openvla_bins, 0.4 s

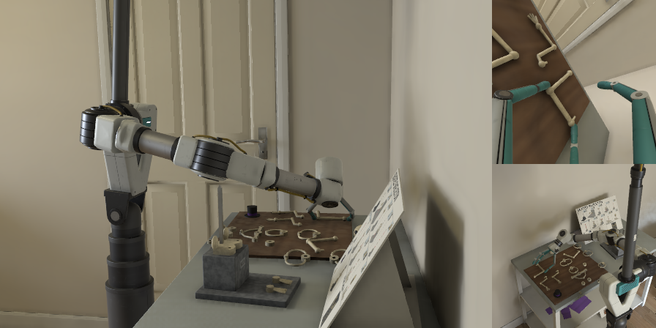R 285 151 1814, 16 44 88, 90 -44 6, 113, tips 0 -63 199, 53 31 200, -56 33 199. Camera 485, -3 -99 -16

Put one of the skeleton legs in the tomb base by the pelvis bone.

128 128 128 128 128 128 132 128 133 128 121 124 128 133 123 128
